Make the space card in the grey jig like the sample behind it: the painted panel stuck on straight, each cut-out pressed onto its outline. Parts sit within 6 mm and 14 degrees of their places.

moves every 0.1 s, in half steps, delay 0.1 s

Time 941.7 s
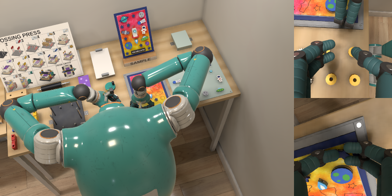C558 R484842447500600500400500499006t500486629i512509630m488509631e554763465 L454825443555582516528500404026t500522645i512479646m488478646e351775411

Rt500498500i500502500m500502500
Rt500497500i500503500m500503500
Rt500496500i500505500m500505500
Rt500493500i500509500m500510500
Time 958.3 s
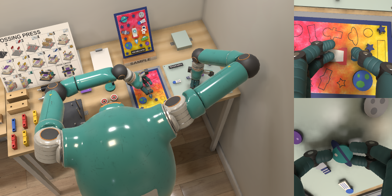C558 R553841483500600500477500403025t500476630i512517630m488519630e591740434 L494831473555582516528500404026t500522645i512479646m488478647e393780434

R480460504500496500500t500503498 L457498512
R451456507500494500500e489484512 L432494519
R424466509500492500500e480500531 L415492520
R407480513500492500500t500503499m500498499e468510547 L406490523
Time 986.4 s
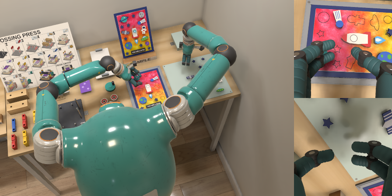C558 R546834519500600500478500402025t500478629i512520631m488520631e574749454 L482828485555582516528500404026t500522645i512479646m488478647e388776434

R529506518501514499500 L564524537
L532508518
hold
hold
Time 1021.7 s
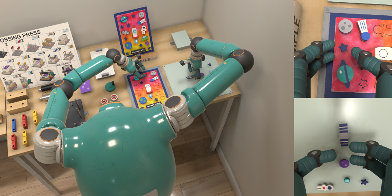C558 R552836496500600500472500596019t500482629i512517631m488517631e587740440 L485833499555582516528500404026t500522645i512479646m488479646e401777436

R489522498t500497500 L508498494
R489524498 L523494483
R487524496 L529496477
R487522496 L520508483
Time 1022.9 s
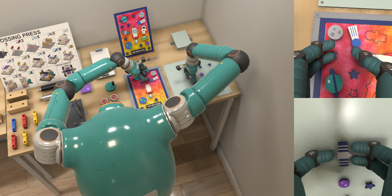C558 R548845495500600500472500596025t500478629i512520630m488520630e584745444 L490834496555582517528501404026t500522645i512479646m488479645e403778436

Ri500501501m500501501
Rt500505501i500496501m500496501 Lm500499502
hold
Ri500496501m500496501
Rt500503500i500495500m500495500
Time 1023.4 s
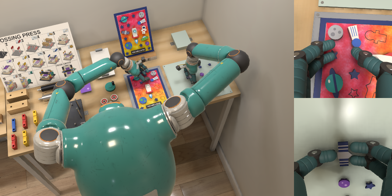C558 R548845495500600500472500596018t500483629i512517630m488517630e584745444 L490834496555582517528501404026t500522645i512479646m488479646e403778436

Ri500495500m500495500 Lm500499503
Rt500497500
Rt500499500i500501500m500501500 Lm500498503
R501506499t500501499i500500499m500499499
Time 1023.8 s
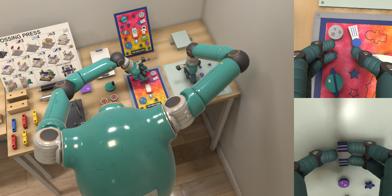C558 R548845495500600500472500596014t500483629i512514630m488514630e584745444 L490834496555582517528502404025t500522645i512479646m488480647e403777436

Rt500503499i500500499
Ri500499500 Lm500497502
R501502499t500503500i500498500m500498500 L501510499
R501496499e499490501 L501502499m500496502
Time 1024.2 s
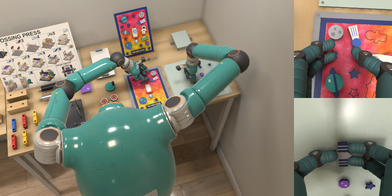C558 R548845495500600500472500596014t500484628i512514629m488514629e584745444 L490834496555582517528502404025t500522645i512479646m488480647e402777436

R501490501 L501492499
R501482501 L501482499
R500482500t500503499i500497499m500497499 L501478501m500498500
Lm500501498
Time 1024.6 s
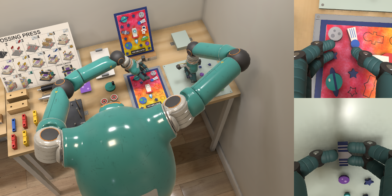C558 R548842495500600500472500596013t500484629i512514630m488514630e585743443 L490831496555582516528501404027t500522645i512479646m488477649e402776437

R500500500 L499500499m500502498
hold
hold
hold
hold
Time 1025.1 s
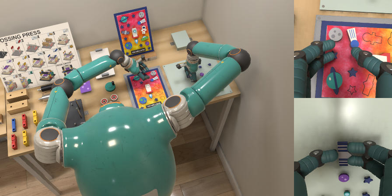C558 R548842495500600500472500596013t500484629i512514630m488514630e585742443 L490830495555582516528500404026t500522645i512479646m488478647e401776437

hold
R500504497
hold
R500502500
hold
R500498500 L499500499
R494480497500502500500 L482498487
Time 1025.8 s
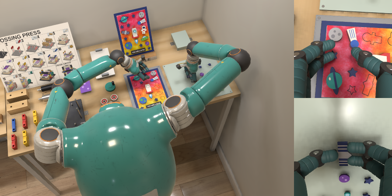C558 R548842495500600500472500596013t500484629i512514630m488514630e585742443 L490831495555582516528500404026t500522645i512479646m488478647e401776437

R483460495500506500500i500498500 L463496472
R455452487500510500500 L441492455
R428460481500512500500m500498500 L428488445
R413480477499514499500 L424488441
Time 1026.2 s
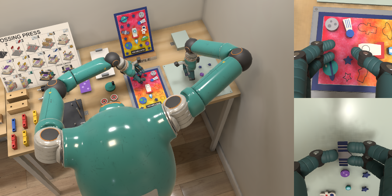C558 R543835493500600500476500597013t500484629i512514630m488514630e585740442 L482829490555582516528501404026t500522645i512479646m488478647e391776435

R404494475499514499500 L422488440
R404500472499514501500e465510538 L422488440
R405502473499514501500t500502499e457508542 L422486440
R405502473500514500500 L422488440
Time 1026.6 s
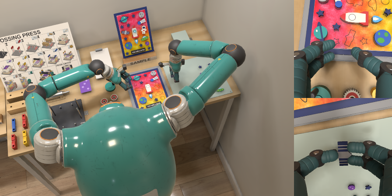C558 R524832488500600500486500599013t500484629i512514631m488514631e579741449 L465827477555582517528501404026t500522645i512479646m488478647e370775427

R402502474500514500500 L427488444
R402506474500514500500 L443492453
R405508473499514501500 L460494469
R407510475499512501500e433518541 L479496484
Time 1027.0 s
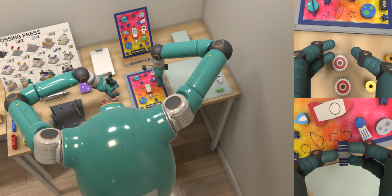C558 R503832482501600500496500600013t500484629i512514631m488514631e568744458 L450824465555582517528501404026t500522645i512479646m488478647e355772416

R411512476500512500500
R425512481501510501500
R450510487501508501500
R477504493
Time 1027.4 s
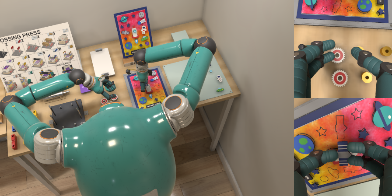C558 R485835477500600500505500600013t500484629i512514631m488514631e554749466 L447824463555582516528500404026t500522645i512479646m488478647e352771414

R493502496
hold
R500500500
hold
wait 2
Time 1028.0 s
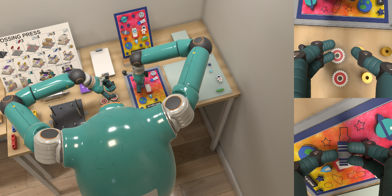C558 R481835476500600500507500600013t500484629i512514631m488514631e551750467 L448824463555582516528500404026t500522645i512479646m488478647e352771414

R500498503
hold
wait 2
R497508500503500500500
R492516500508500500500
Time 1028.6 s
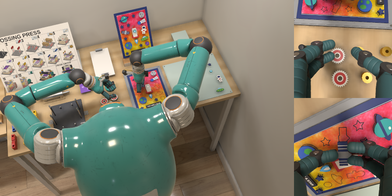C558 R481835477500600501507499600013t500484629i512514631m488514631e551750467 L448824463555582516528500404026t500522645i512479646m488478647e352771414

R490518499511500499500
R492516500511498499500
R490518502511498499500
R489518501510500498500
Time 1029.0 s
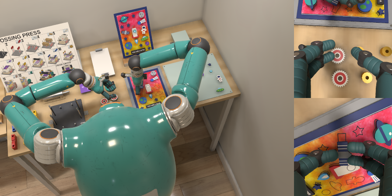C558 R479839477501600508506492599013t500484629i512514631m488514631e549752468 L448824463555582516528500404026t500522645i512479646m488478647e352771414

R493512499506500500500
R500508500503500500500
hold
R500502500
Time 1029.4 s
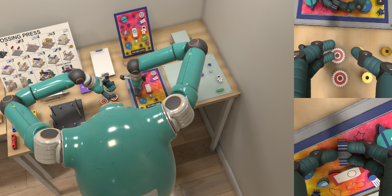C558 R478841477501599512506488599013t500484629i512514631m488514631e547754469 L448824463555582516528500404026t500522645i512479646m488478647e352771414

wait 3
Rt500501500i500499500m500499500
Rt500499500i500501500m500501500
Rt500498500i500502500m500502500
Rt500496500i500504500m500504500
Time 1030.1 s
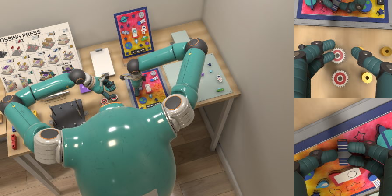C558 R478841477501599512506488599014t500483629i512515631m488514631e547754469 L448824463555582516528500404026t500522645i512479646m488478647e352771414

Rt500495500i500505500m500505500
Ri500505500m500505500
Rt500498500
hold
